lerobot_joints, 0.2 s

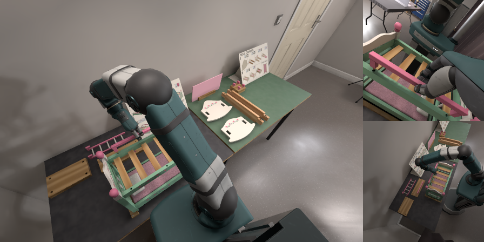R joints -23 34 88 99 -161, 447 135 339, -2 -22 -98, -99 -14 5, 7, tips 15 36 124, 21 57 126, 4 58 125. Torso joints 727. Base. Camera 9 139 895, 57 -29 -77, -45 -89 0
{"j1.pos": -22.8, "j2.pos": 34.3, "j3.pos": 87.7, "j4.pos": 99.4, "j5.pos": -161.5, "grip.pos": 7, "thumb_x.pos": 15.0, "thumb_y.pos": 35.9, "thumb_z.pos": 124.4, "index_x.pos": 21.1, "index_y.pos": 57.5, "index_z.pos": 125.5, "middle_x.pos": 4.2, "middle_y.pos": 57.9, "middle_z.pos": 125.2, "t1.pos": 727.4, "forward.pos": 0.0, "left.pos": 0.0, "turn_left.pos": 0.0}

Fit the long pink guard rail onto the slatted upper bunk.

{"j1.pos": -22.8, "j2.pos": 34.5, "j3.pos": 87.8, "j4.pos": 99.0, "j5.pos": -161.5, "grip.pos": 0, "thumb_x.pos": 17.0, "thumb_y.pos": 51.0, "thumb_z.pos": 119.0, "index_x.pos": 20.3, "index_y.pos": 46.8, "index_z.pos": 121.7, "middle_x.pos": 4.4, "middle_y.pos": 52.3, "middle_z.pos": 122.6, "t1.pos": 727.4, "forward.pos": 0.0, "left.pos": 0.0, "turn_left.pos": 0.0}
